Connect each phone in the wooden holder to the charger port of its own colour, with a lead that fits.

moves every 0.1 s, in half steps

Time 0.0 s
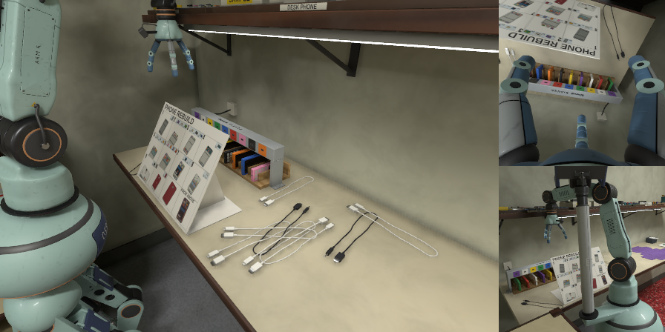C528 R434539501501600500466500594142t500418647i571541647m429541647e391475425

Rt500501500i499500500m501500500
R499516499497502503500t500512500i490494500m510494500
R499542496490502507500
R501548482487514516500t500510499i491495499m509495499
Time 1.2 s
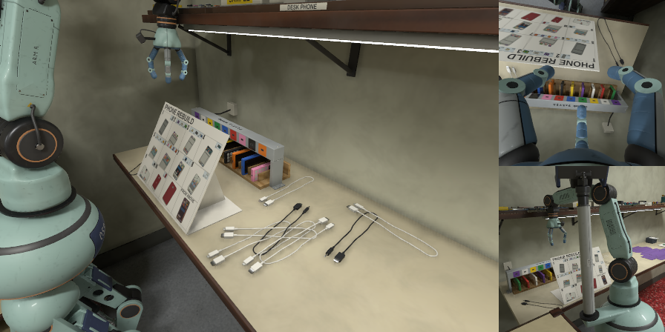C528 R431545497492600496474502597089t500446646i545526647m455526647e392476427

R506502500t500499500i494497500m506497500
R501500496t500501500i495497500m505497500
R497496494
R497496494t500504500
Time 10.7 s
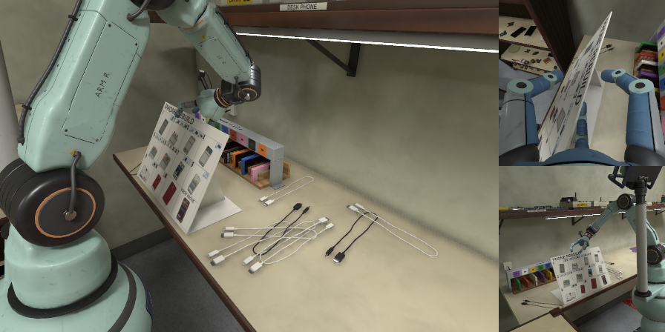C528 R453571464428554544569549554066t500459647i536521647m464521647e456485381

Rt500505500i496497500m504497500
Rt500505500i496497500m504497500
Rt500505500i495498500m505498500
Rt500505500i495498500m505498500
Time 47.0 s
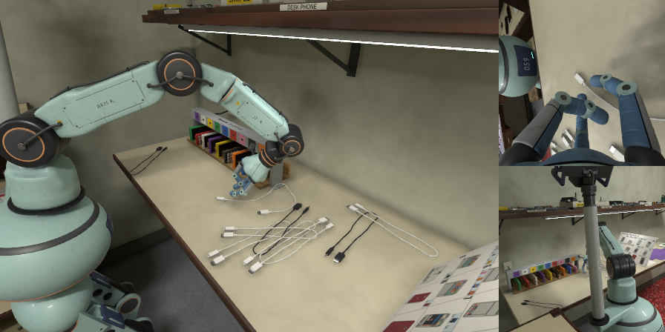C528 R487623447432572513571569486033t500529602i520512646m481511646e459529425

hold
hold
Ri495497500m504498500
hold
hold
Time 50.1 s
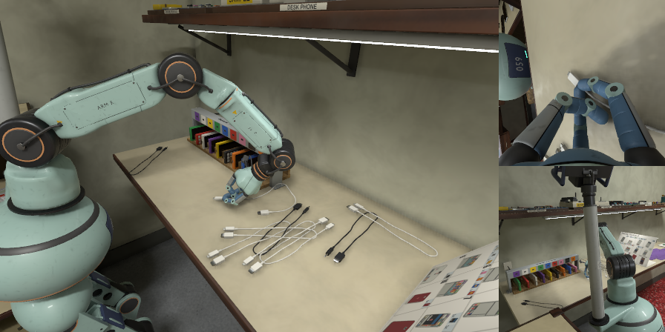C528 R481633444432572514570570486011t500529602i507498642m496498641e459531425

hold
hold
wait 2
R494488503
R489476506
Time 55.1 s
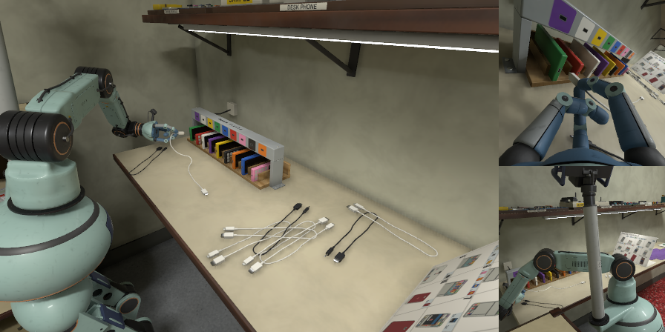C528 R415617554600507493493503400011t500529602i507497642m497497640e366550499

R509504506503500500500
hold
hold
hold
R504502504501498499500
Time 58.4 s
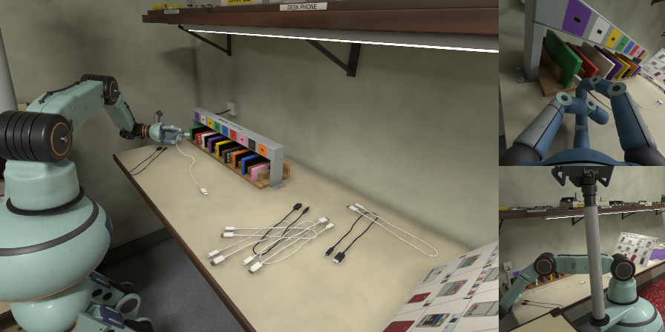C528 R421621560600507498497510401010t500529602i509499642m498500640e369557500

R510506496
hold
hold
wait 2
R511504506
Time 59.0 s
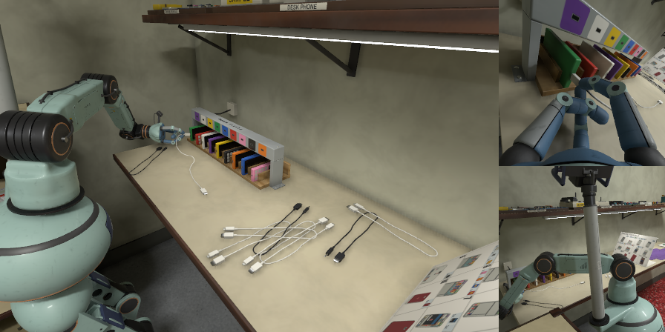C528 R421621559600507498497510401011t500529602i509498642m498498640e369556500

R513506510
R514508511
R516508513
R517508511
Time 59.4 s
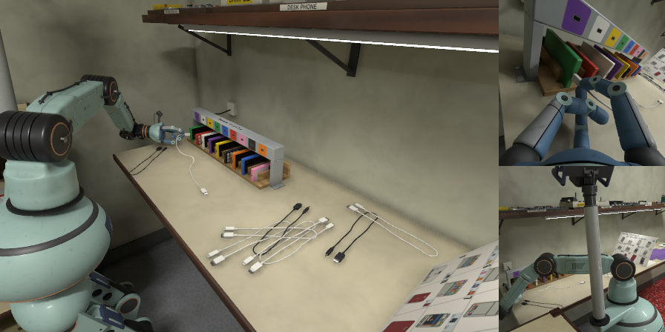C528 R420621560600507498497510401010t500529602i509500642m499500640e369557500

hold
hold
R521510510
R523512511
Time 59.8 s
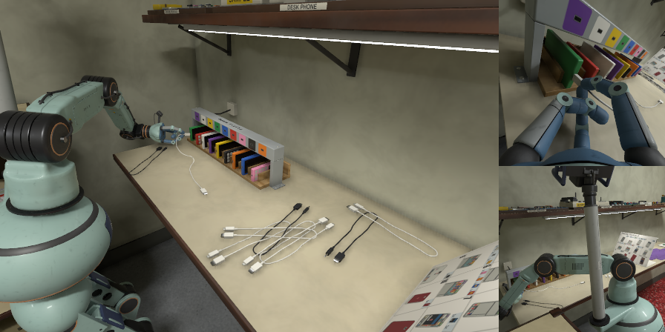C528 R421621560600506498497510401010t500529602i510501642m499501640e369558500

R523512511
R524512510
hold
hold
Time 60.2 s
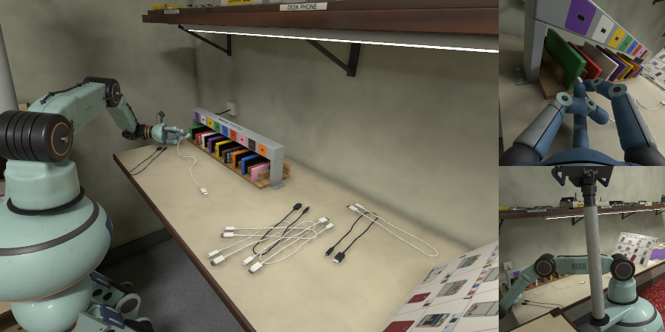C528 R423622561600507498497510401014t500529602i508504643m505493635e370559500

hold
hold
hold
hold
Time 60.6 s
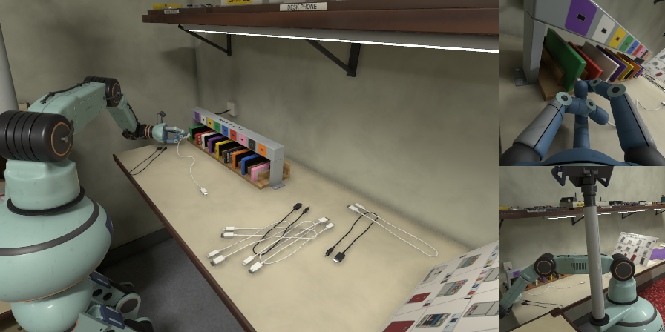C528 R423622561600507498497510400016t500529602i506503643m511493630e371559500

hold
R499506499
R496506493
R494508489
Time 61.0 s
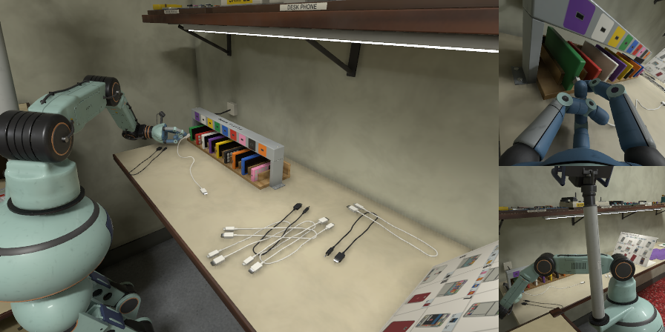C528 R423622560600507498497510400016t500529602i505501642m511492630e370558500

R493506487
R496504493
hold
hold
hold
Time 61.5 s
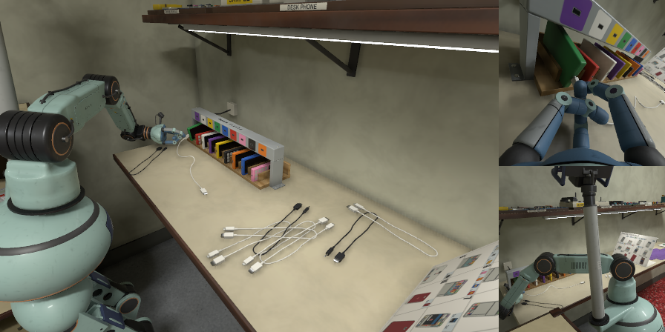C528 R422623559600507498497509400014t500529602i503501641m511491630e370557500

R482500507
R468500513
R473500510
R489500506
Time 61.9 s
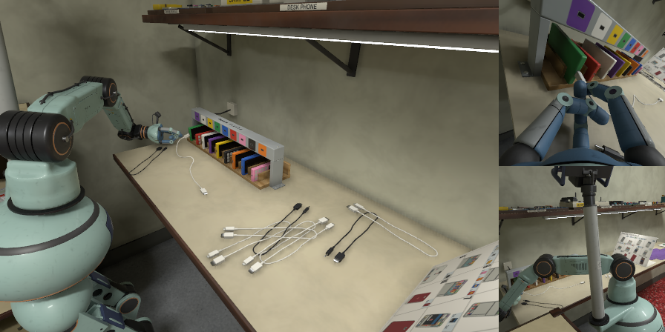C528 R418623561600508498497509400013t500529602i500501641m510491630e367558500

hold
hold
hold
hold
Ri514507506m487511514
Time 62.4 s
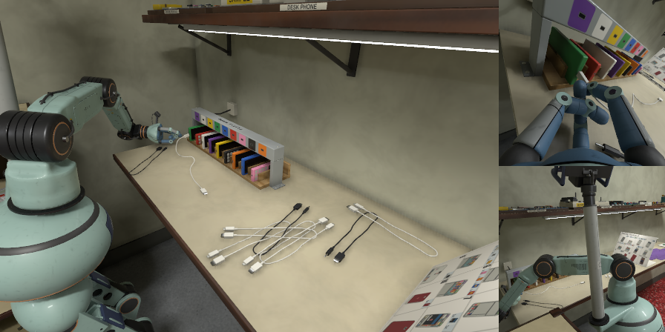C528 R417623561600508498497509400013t500529602i500501640m511491630e367559500

Ri515507506m480515515
Rm480514514
Rm483512508
hold
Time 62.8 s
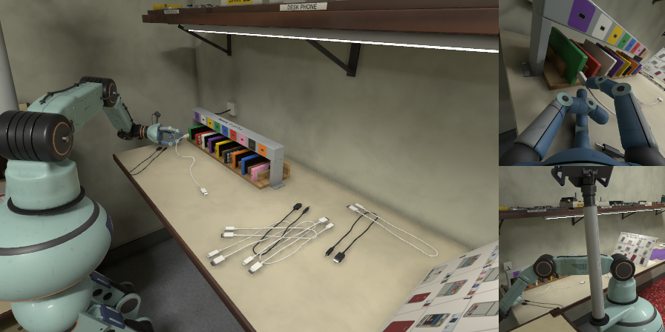C528 R417623561600508498497509400022t500529602i514508646m490506645e367559500

Rm494504502
Rm491505502
Rm489506503
Rm487506503
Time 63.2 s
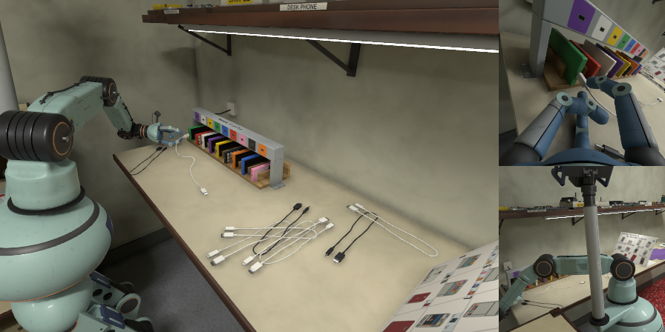C528 R418622561600508498497510400026t500529602i515508646m485510647e367558500

Rm487505503
Rm489503502
Rm492501501
R497508497500500500500m495499500
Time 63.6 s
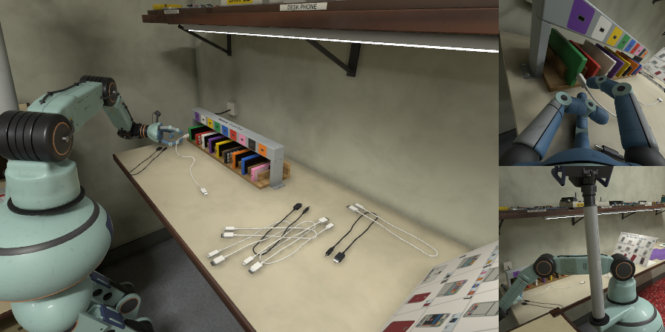C528 R418622561600508498497510400028t500529602i515508646m482510648e367558500

R500508494506500506500m498497499
R501508490514498511500m500497498
R503508489517498511500m501497498
R504508490517500511500m500500499
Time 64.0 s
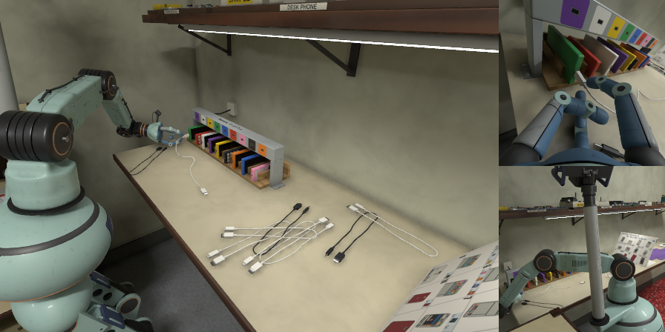C528 R418623560599516500497519402023t500529602i515508646m487505644e368552499

R504508493m498504502
R501506496504500504500m494507504
R501506499501500501500m491511505
R501504499m489511505
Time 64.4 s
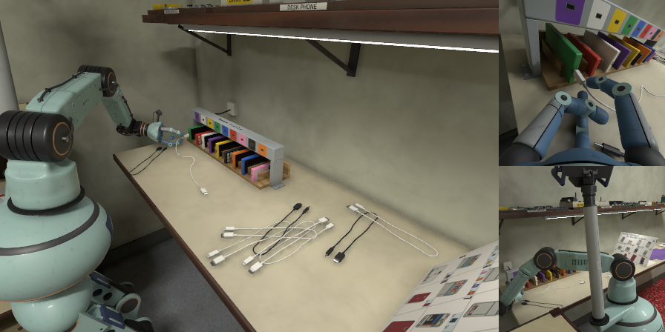C528 R419623559598519500496523403026t500529602i515508646m485511648e369549499

Rm489509503
Rm491505501
Ri491495499m491502498
Ri483491492m506493498
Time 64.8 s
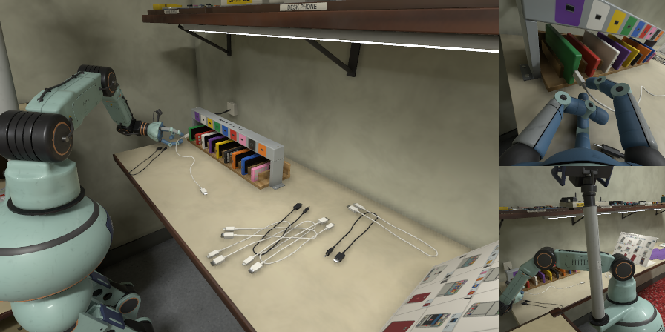C528 R419623559598519500496523403025t500529602i511506646m483512647e369549499

Rm521484488
Rm521483486
Rm521485483
Rm514493491
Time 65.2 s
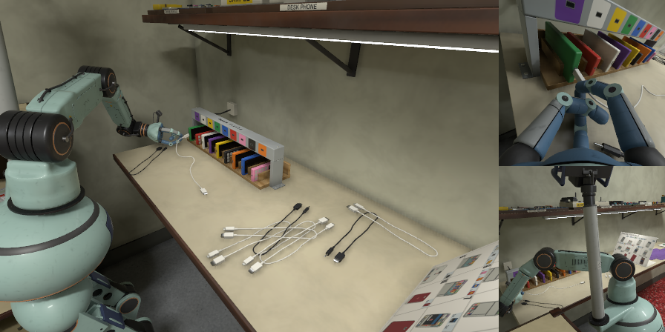C528 R419624559598519500496522403011t500529602i503496640m493500642e369550499

Ri495503499m510497495
Rm509499496
Rm508498496
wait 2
Ri508510506m495505503
hold
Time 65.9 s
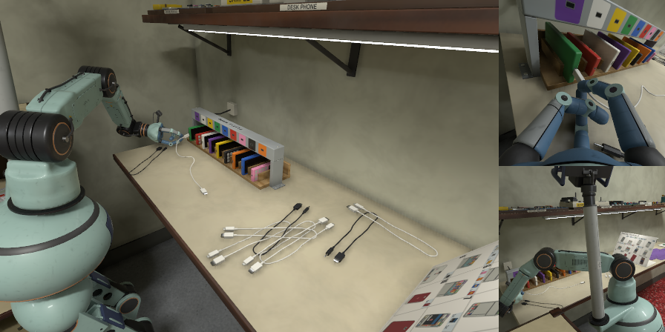C528 R419624559598519500496522403012t500529602i505498641m493503644e369550499

hold
Ri504504502m497502501
Rm496503502
Rm495503502
Rm494503502
Rm495503502
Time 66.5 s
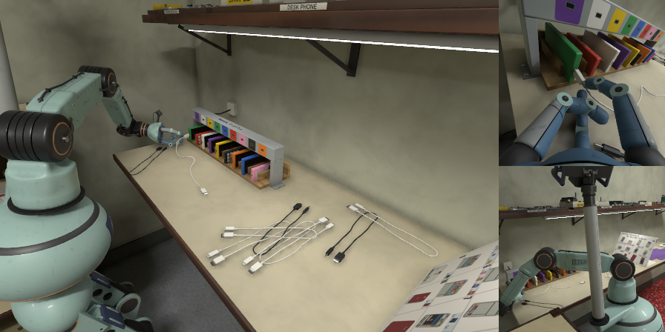C528 R419623559598519500496522403022t500529602i512507646m488507647e369550499

Rm496502501
Rm497501501
Rm499499500
Rm500498499
Rm502498498
R501498496m502498498
R503494491
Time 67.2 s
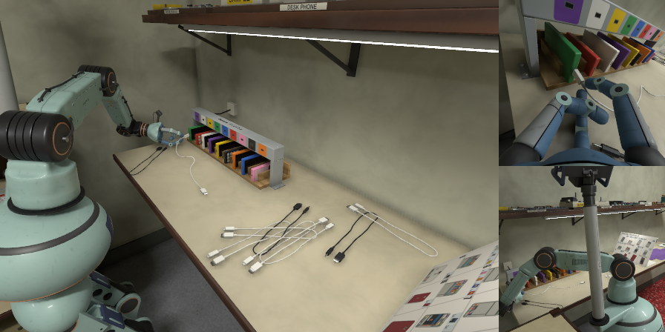C528 R419623558598519501496522403020t500529602i512507646m489505645e369549499

R503494491m500501500
R501496496m499501501
Rm499502501
hold
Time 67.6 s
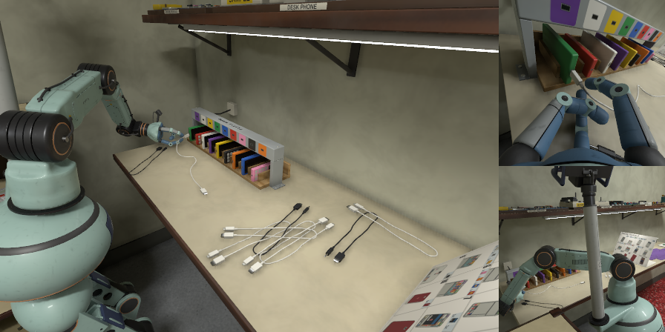C528 R419622558598519501496522403021t500529602i512507646m489506646e369547499

hold
Ri487492494m512494494
hold
hold
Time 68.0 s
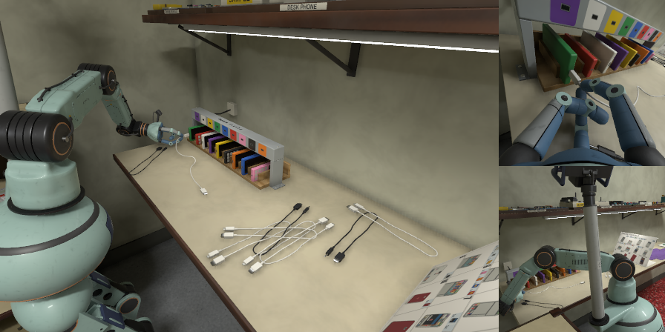C528 R419622558598519500496522403012t500529602i506502644m493502644e369547499

Ri493497496
hold
hold
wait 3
R503500503
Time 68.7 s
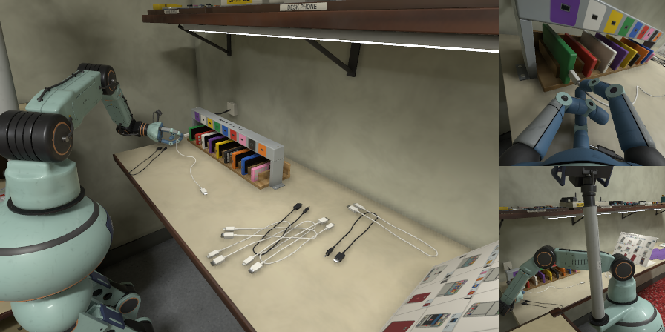C528 R419622558598519500496522403011t500529602i506501644m494501643e369547499

R504500507
R506500508
R507498507
R507498507
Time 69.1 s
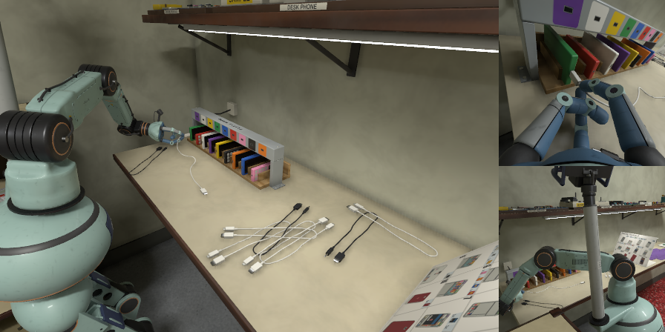C528 R420622559598519500496522403011t500529602i505502643m494502643e370548499

R507500510
hold
hold
hold
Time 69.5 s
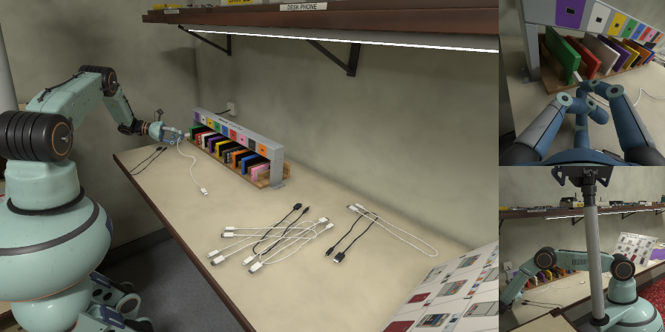C528 R420622560598519500496522403011t500529602i506502644m494502643e370549499

R510500504
R513500507
R516500507i492495495
R516502507i487491491
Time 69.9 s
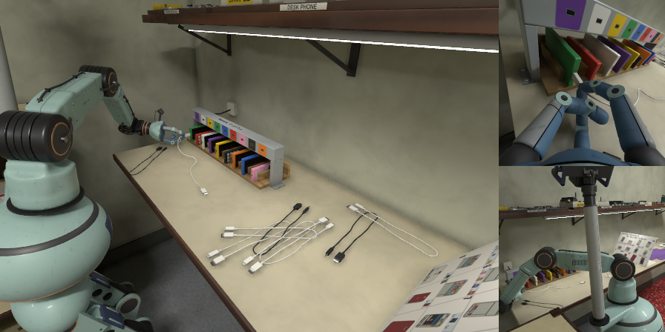C528 R421622560598519500496522403012t500529602i505504643m494504643e370549499

Ri482488487m511494493
Ri482486485m517490489
Ri482485485m519489488
Ri485489489m520491488
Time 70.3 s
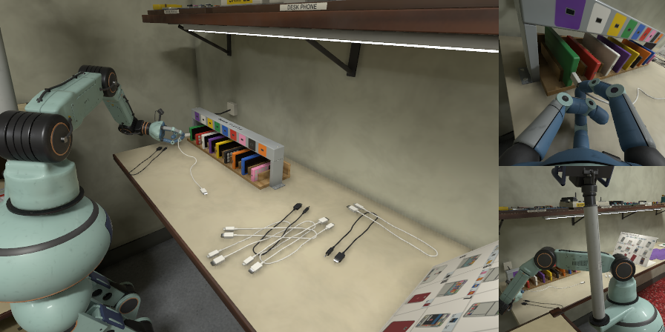C528 R421622560598519500496522403010t500529602i505501642m495500642e370549499

Ri491496495m521493487
Ri493498497m522495486
Ri493498497m523496485
Ri493497497m524495483
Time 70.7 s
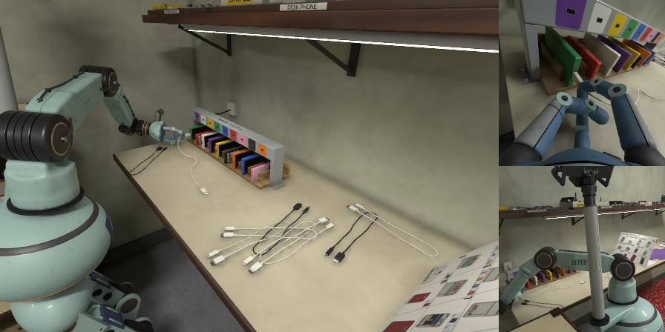C528 R421622560598519500496522403012t500529602i507504643m497503643e370549499

Rm523493482
Rm512494492
R513500507m506495495
Rm506493495
Rm509489492
R511502506i492494497m513485489
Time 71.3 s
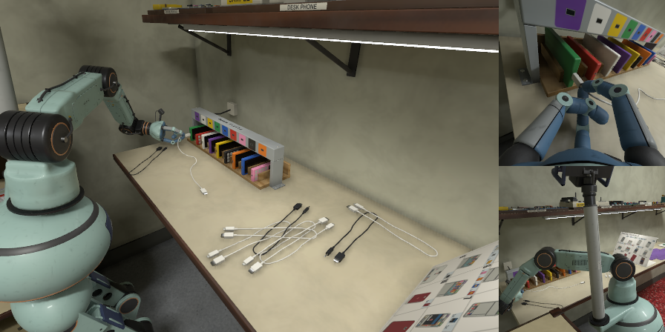C528 R421622560598519500496522403013t500529602i507505643m496505643e370549499

R506502503m516482486
R503502500m516483485
R504500501m517484484
Rm520487482
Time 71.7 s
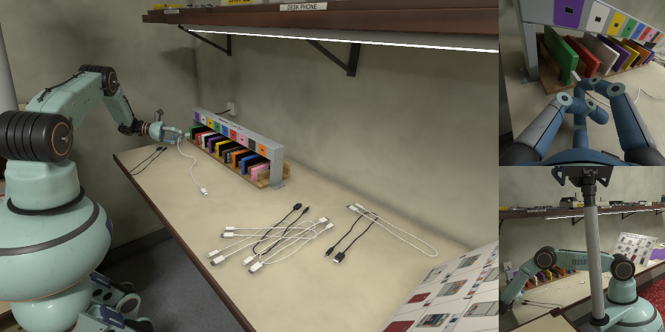C528 R421622559598519500496522403012t500529602i508500643m496497641e370549499

Rm518493485
Rm521496484
Ri507510504m501502499
Ri511515505m484510504
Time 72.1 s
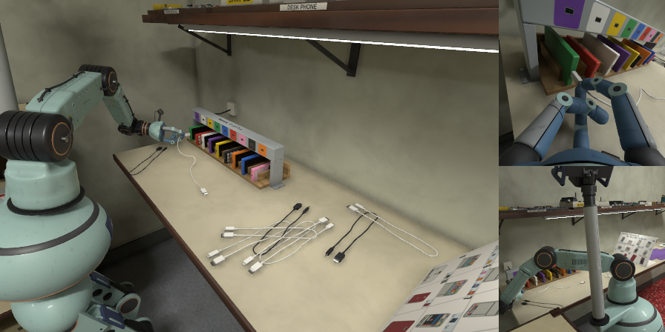C528 R421622559598519500496522403013t500529602i511505644m497501642e370549499

R506500503i507509504m482509505
Ri502502501m487507505
Ri499498500m497503502
Rm502501500
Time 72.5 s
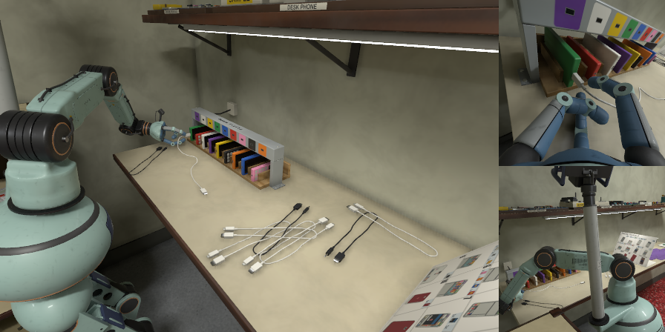C528 R421622560598519500496522403028t500529602i516510647m483508647e370549499

Ri499498500m503500500
hold
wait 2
R476492513m500501500
R454482522504500501500
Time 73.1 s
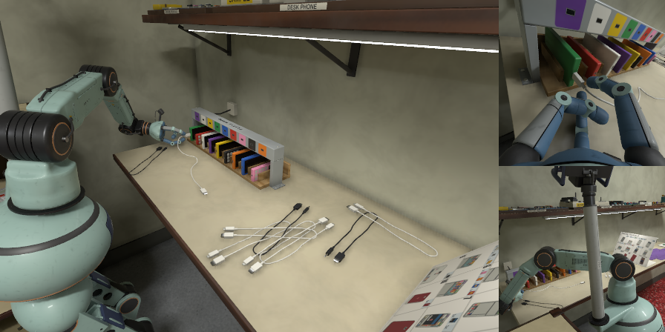C528 R420621561598519500496522403026t500529602i515508647m485508647e369549499

R449460498517502511500
R463442461529506522500
R492442422536514526500
R517454397536522526500
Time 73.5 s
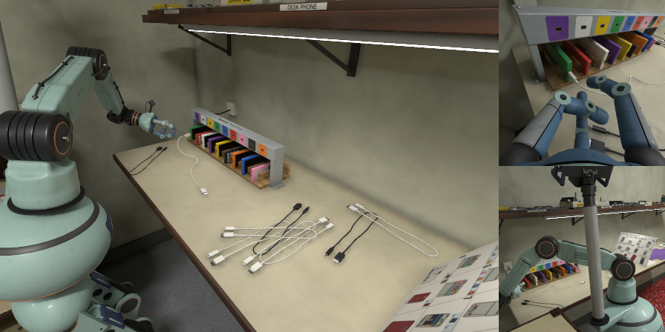C528 R412612554595531501488539409026t500529602i515508647m485509647e367531494

R535466384534530525500
R542474379533536524500
R548480379531540519500
R550484383531542517500
